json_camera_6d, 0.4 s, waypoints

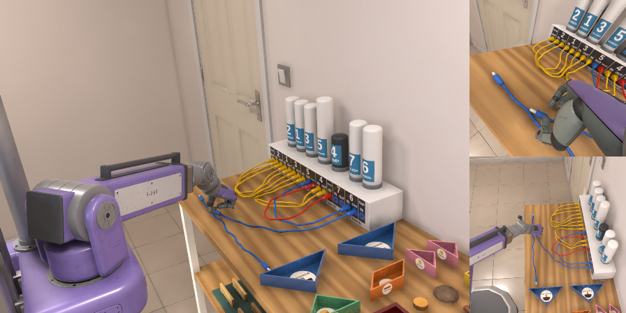R -54 182 1545, -13 84 52, 77 -25 59, 6, tips 18 30 104, 18 66 105, 6 36 86, -9 31 79, -18 32 70. Base. Camera 767, -11 -92 -38
{"arm": {"position": [-0.054, 0.182, 1.545], "rotation": [-0.631, -0.476, 0.613, 0.765, -0.249, 0.594], "gripper": 0.006, "thumb": [0.018, 0.030, 0.104], "index": [0.018, 0.066, 0.105], "middle": [0.006, 0.036, 0.086], "ring": [-0.009, 0.031, 0.079], "little": [-0.018, 0.032, 0.070]}, "base": [0.000, 0.000, 0.000]}

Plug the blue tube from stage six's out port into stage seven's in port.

{"arm": {"position": [-0.049, 0.193, 1.556], "rotation": [-0.643, -0.475, 0.601, 0.754, -0.253, 0.606], "gripper": 0.007, "thumb": [0.018, 0.030, 0.104], "index": [0.018, 0.066, 0.105], "middle": [0.006, 0.036, 0.086], "ring": [-0.009, 0.031, 0.077], "little": [-0.018, 0.033, 0.070]}, "base": [0.000, 0.000, 0.000]}
